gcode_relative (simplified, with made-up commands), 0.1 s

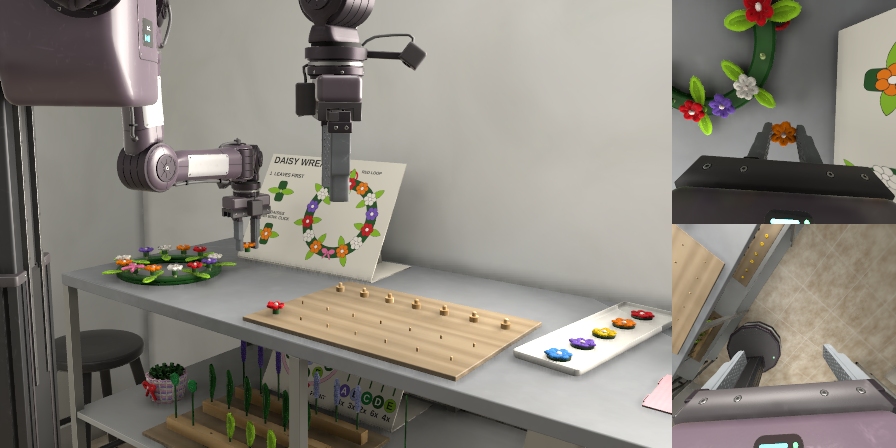R 393 -328 331, 0 0 -100, 0 -100 0, 110. L 259 552 68, 1 0 -100, 79 61 0, 33. Base. Camera 322 -1132 434, 9 98 -18, 100 -9 1

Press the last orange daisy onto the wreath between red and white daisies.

T2 G91 G1 X-16.4 Y11.9 Z0.0 A-0.3 B-0.1 C2.5 S27.5
